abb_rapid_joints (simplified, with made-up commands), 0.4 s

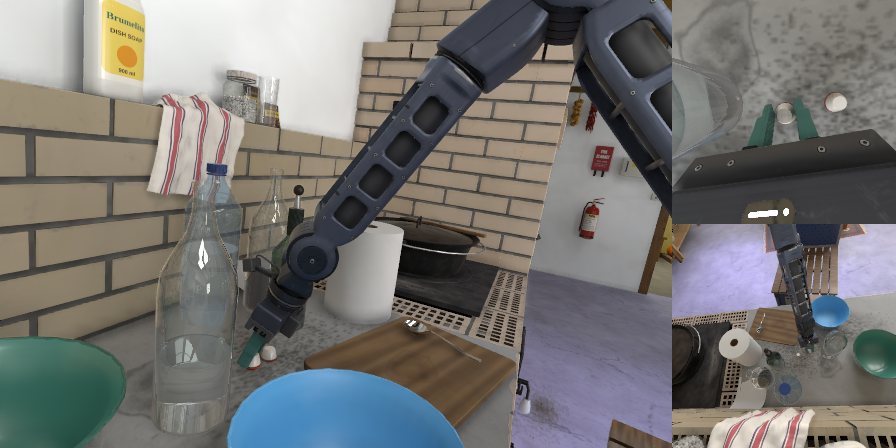R joints 1 33 18 118 -32 8 18, 820 102 45, 36 17 -92, 42 -91 -1, 28. Camera 340 534 412, 60 -78 -18, -77 -62 12
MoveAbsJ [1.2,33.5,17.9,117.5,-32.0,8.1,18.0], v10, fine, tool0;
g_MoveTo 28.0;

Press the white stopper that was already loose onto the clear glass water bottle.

MoveAbsJ [11.2,22.3,29.6,123.7,-26.1,14.5,13.7], v300, fine, tool0;
g_MoveTo 0.0;
